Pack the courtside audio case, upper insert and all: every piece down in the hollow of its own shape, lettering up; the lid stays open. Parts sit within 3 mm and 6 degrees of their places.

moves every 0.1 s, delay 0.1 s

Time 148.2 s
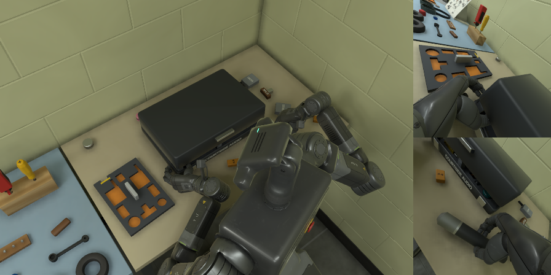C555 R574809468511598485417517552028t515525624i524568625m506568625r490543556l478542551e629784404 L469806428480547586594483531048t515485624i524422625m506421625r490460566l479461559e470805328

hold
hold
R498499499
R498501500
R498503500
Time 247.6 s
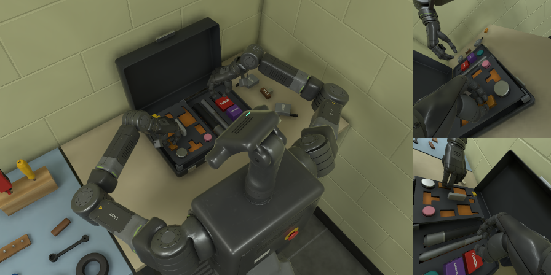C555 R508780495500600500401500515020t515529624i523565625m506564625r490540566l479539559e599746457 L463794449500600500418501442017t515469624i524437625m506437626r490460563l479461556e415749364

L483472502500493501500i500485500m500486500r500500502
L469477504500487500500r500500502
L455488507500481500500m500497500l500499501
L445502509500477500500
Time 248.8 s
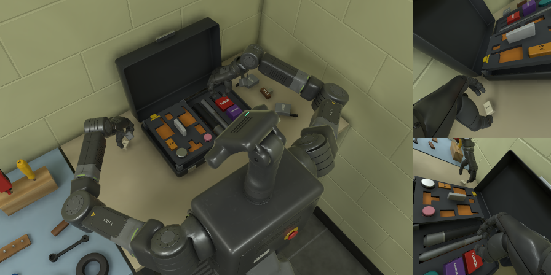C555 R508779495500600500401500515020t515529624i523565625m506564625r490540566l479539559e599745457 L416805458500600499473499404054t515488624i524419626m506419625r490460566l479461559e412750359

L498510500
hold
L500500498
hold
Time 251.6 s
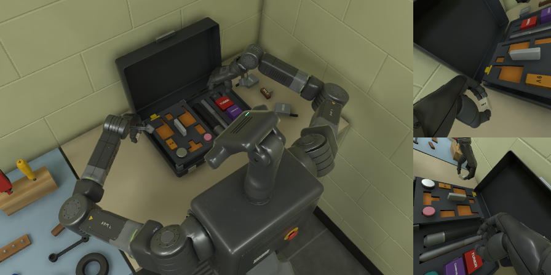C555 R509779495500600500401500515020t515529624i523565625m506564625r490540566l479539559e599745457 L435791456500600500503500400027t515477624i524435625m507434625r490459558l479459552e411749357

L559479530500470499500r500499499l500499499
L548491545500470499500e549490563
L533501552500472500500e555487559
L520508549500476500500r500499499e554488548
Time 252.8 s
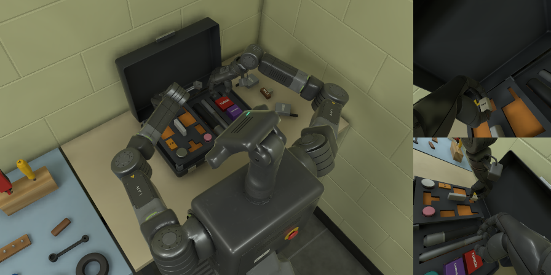C555 R508779495500600500401500515020t515529624i523565625m506564625r490540566l479539559e599745457 L458792484500600500558500418027t515477624i524435625m507434625r490458556l478458551e441743390

L500506501500491500500e510493507
L500504501501493500500e508494506
hold
hold
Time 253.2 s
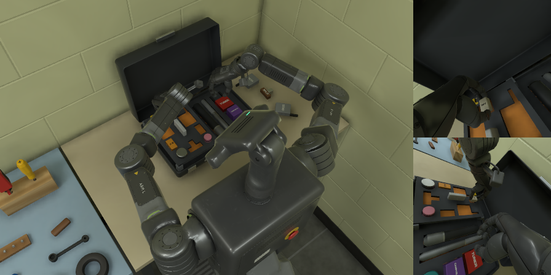C555 R509779495500600500401500515020t515529624i523565625m506564625r490540566l479539559e599745457 L459794485500600501564500423027t515477624i524435625m507434625r490458556l478458551e443741391

L499499498500500500500
hold
hold
hold
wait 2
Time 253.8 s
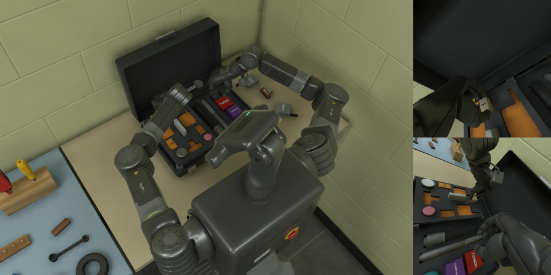C555 R509779495500600500401500515020t515529624i523565625m506564625r490540566l479539559e599745457 L458794485500600500564500423027t515477624i524435625m507434625r490458556l478458551e443741391

L500501498500499500500
L501503498e503498502
L501504498e502496502
L500503499e501496502
L499504499e502499502
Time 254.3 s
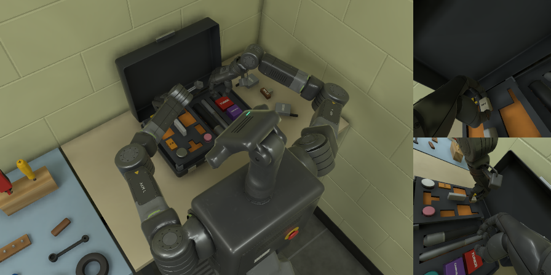C555 R509779495500600500401500515020t515529624i523565625m506564625r490540566l479539559e599745457 L459795484500600500565500424027t515477624i524435625m507434625r490458556l478458551e443740392

L499504498
hold
L500500498
hold
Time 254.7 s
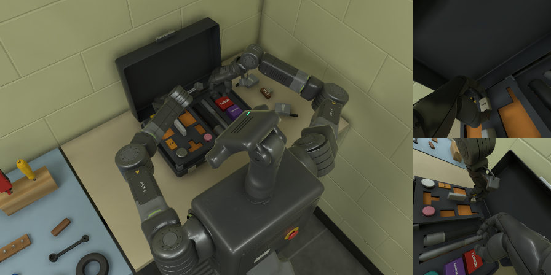C555 R509779495500600500401500515020t515529624i523565625m506564625r490540566l479539559e599745457 L458797484500600500565500424027t515477624i524435625m507434625r490458556l478458551e443740392

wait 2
L500499499t502484496i499508498m499506498r500499500
Lt501495499i500503499m500502499
Lt500501500i500499500m500499500r500501500
Lt500501500i500499500m500499500r500501500
L500498498t500502500i500498500m500498500
L500496498t500502500i500498500m500498500
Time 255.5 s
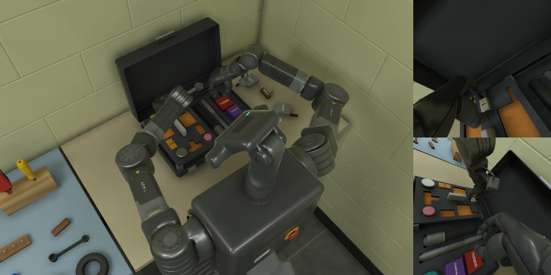C555 R509779495500600500401500515020t515529624i523565625m506564625r490540566l479539559e599745457 L459797484500600500565500424031t515479624i524434625m507432625r490458556l478458551e443740392

L499491498t500503500i500497500m500497500
L499487499t500502500i500494500m500496500r500501502l500501501
L499487499t500499500i499495500r500502503l500501504
L500490499t500499500r500501506l500501503
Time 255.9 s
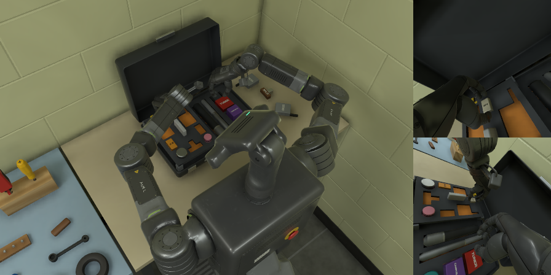C555 R509779495500600500401500515020t515529624i523565625m506564625r490540566l479539559e599745457 L459795484500600500565500424037t515481624i525430625m507429625r490459557l478459551e443739392

L500494498r500500504l501501505
Lr500500503
Lr500500502l501501504
Lr500500502l500500502
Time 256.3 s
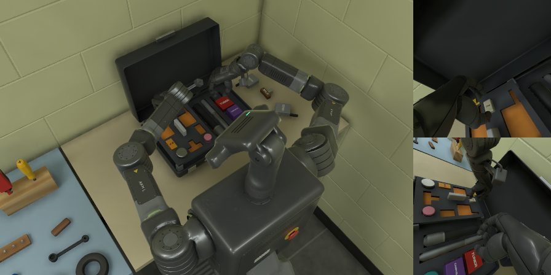C555 R509779495500600500401500515020t515529624i523565625m506564625r490540566l479539559e599745457 L459792484500600500565500424038t515480624i524427625m507427625r490460563l479461558e442738392

Lr500500502
Re498504499 Lr500500502l500500501
Re494513497
Re490522495
Re488525494
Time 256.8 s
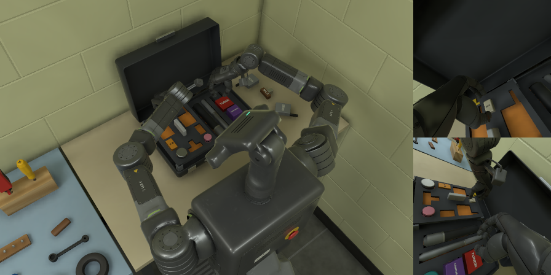C555 R508779495499600500401499515020t515529624i523565625m506564625r490540566l479539559e597750455 L459792484500600500565500424038t515480624i524427625m507427625r490460565l479461560e442738392

Re485526493
Re483526492
Re481526492
Re479525492
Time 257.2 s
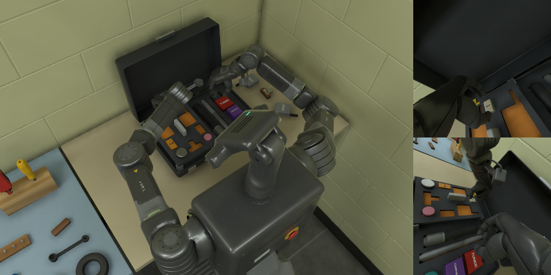C555 R508779495499600500401499515020t515529624i523565625m506564625r490540566l479539559e593758453 L459792484500600500565500424038t515480624i524427625m507427625r490460565l479461560e442738392

Re481520493
hold
hold
hold
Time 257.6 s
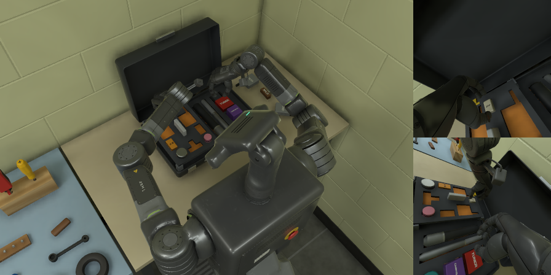C555 R509779495499600500401499515020t515529624i523565625m506564625r490540566l479539559e586766450 L459792484500600500565500424038t515480624i524427625m507427625r490460565l479461560e442738392

R504498498500502500500t500494500i500506500m500506500 L500492498
R512498498500506500500t500488500i500512500m500512500 L500484494
R529499497501513500500t500487500i500512500m500513500 L499476483
R547499496501521500500 L498472469500501500500
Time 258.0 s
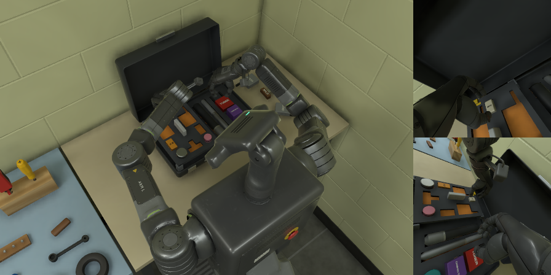C555 R512779495499600500402499521036t515521624i523573625m506573625r490540566l479539559e592766448 L459788483500600500565500424038t515480624i524427625m507427625r490460565l479461560e439737391

R563499495500528500500e554501471 L495475452500502500500e460492475
R570498495500531500500e554499464 L494481439500503500500e455495468
R573498495500533499500e550499460 L493490432e456500463
R573498495500534499500e541502458 L493496430499502499500e461504461
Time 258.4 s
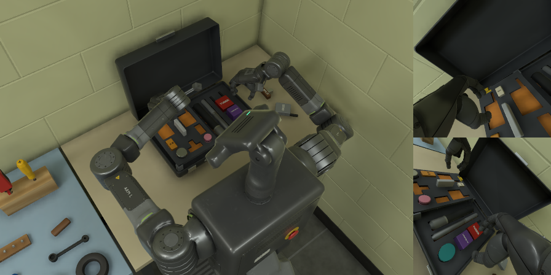C555 R538779494499600501418499557047t515515624i523578625m506578625r490540566l479539559e614766434 L457779463499600501563501422038t515480624i524427625m507427625r490460565l479461560e421735378

R574499495499534499500e530508456 L493500429498503499500e465505459
R575501496499534500500 L493500431499503500500e469504458
R575508496499534499500 L495500440499503500500e476502463
R575518496499534499500 L496501450e482501469
